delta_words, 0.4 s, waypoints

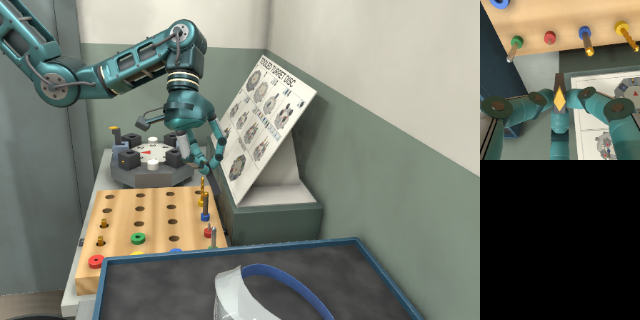R -45 332 693, 35 94 2, 41 -17 89, 8, tips 0 -14 152, 11 6 153, -9 5 151. Base. Camera 1387, 3 42 91, 100 -6 0

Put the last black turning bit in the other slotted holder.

R right 24 up 16 away 57 tipaway 13 cw 23 tipright 23 close 8t500514493i483490490m512493493 B500500500
